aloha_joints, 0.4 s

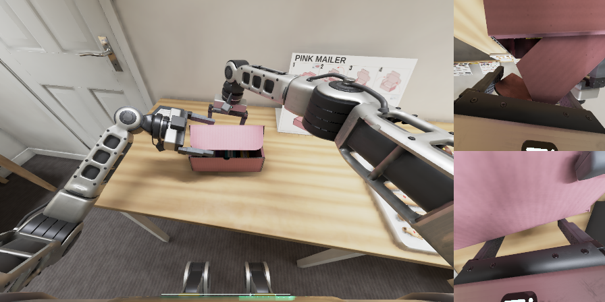R joints 84 -3 -91 33 97 -79 36, 579 10 863, -3 19 -98, 1 98 19, 110. L joints 27 29 -22 101 95 -71 -70, 451 52 933, 9 -93 -35, 96 0 27, 101. Torso joints 376. Base. Head 0 49. Camera 117 0 1247, 66 0 -75, 0 -100 0
[0.478, 0.504, -0.392, 1.767, 1.651, -1.239, -1.226, 0.91, 1.459, -0.057, -1.584, 0.581, 1.689, -1.386, 0.620, 1.00, 0.376, 0.000, 0.000, 0.000, 0.001, 0.849]

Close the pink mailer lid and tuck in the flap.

[0.531, 0.463, -0.426, 1.610, 1.663, -1.281, -1.237, 0.89, 1.457, -0.063, -1.583, 0.572, 1.693, -1.394, 0.608, 1.00, 0.375, 0.000, 0.000, 0.000, 0.001, 0.849]
